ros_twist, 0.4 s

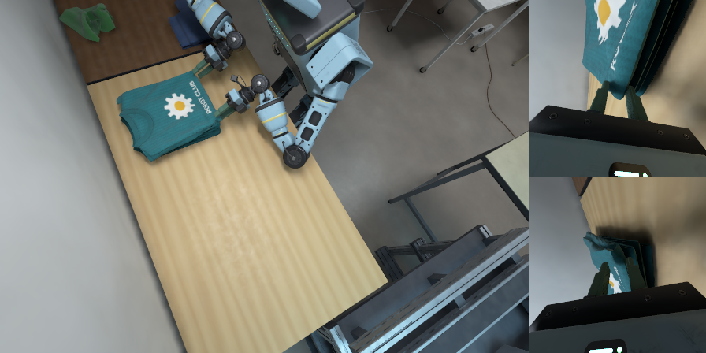R 448 -118 93, 85 -2 -52, -52 1 -85, 30. L 452 108 91, 86 0 -51, -51 1 -86, 30. Base. Camera 654 653 1005, -25 -24 -94, -88 46 12

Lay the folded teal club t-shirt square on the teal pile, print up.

right_twist: {linear: {x: -0.047, y: 0.000, z: 0.014}, angular: {x: 0.00, y: 0.11, z: 0.00}}
right_gripper: {position: 0.030}
left_twist: {linear: {x: -0.048, y: -0.001, z: 0.014}, angular: {x: 0.00, y: 0.12, z: 0.00}}
left_gripper: {position: 0.030}
cmd_vel: {linear: {x: 0.000, y: 0.000}, angular: {z: 0.000}}
